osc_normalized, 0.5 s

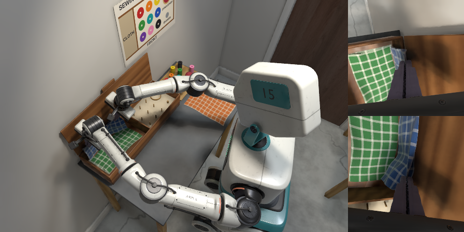R 684 -24 133, 40 -10 -91, 88 -22 42, 2. L 727 141 132, 41 -10 -91, 88 -21 42, 2. Base. Camera 202 528 1107, 19 -55 -81, -94 -34 1

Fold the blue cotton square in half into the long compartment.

[-0.030, 0.008, -0.018, 0.000, 0.000, 0.000, 0.92, -0.031, 0.008, -0.017, 0.002, 0.006, -0.001, 0.94, 0.000, 0.000, 0.000]
